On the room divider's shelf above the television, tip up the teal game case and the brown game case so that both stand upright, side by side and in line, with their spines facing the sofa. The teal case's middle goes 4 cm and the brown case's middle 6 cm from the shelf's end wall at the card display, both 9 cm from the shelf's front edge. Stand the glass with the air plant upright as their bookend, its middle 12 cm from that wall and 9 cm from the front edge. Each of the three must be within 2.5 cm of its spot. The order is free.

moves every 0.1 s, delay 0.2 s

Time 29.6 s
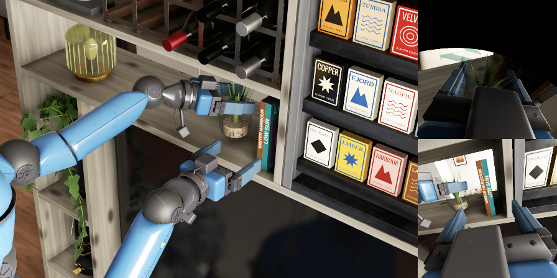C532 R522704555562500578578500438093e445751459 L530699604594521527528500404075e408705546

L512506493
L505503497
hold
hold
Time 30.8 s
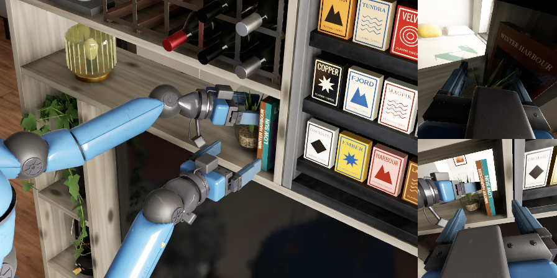C532 R522704555562500578578500438093e445751459 L537701598594521526527500404075e413698543

hold
L500504502
L500507502
L500507502
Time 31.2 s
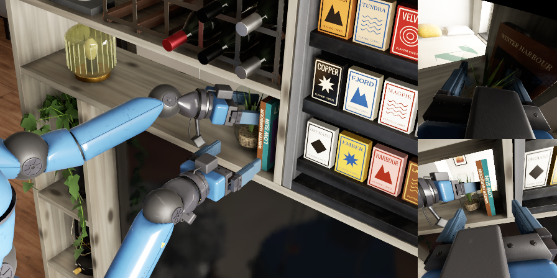C532 R522704555562500578578500438093e445751459 L537701598594521526527500404075e413698543

L500504502
L499502502
hold
hold
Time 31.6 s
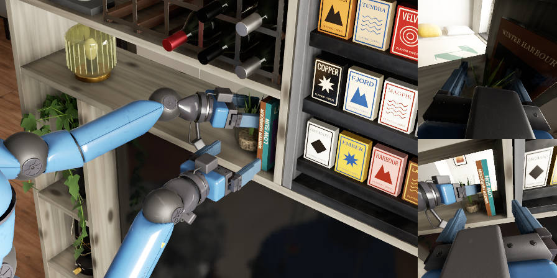C532 R521704555562500578578500438093e445751459 L537703598594521526527500404075e413699543

L500503502500500500510
L500503502500500500506
hold
hold
hold
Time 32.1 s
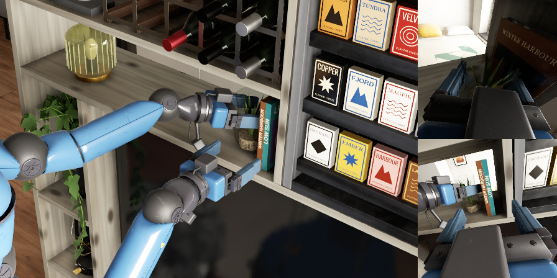C532 R521704555562500578578500438093e445751459 L537704598594521526527500404085e413699543

hold
L499501502
L493501500
R499501502 L486502498
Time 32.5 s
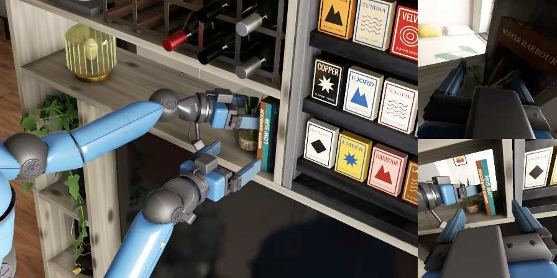C532 R521704555562500578578500438093e445751459 L537704598594521526527500404081e413699543

L477502496
L469501494500500500507
L463501491
L459501488500500500510
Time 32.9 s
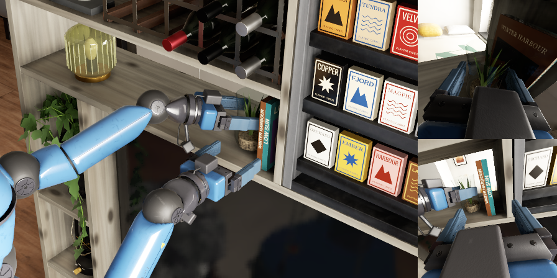C532 R521704555562500578578500438093e445751459 L527704595594521526527500404081e406714541

L459501482
L462501476500501499512
L466502474
L470502476499500500500
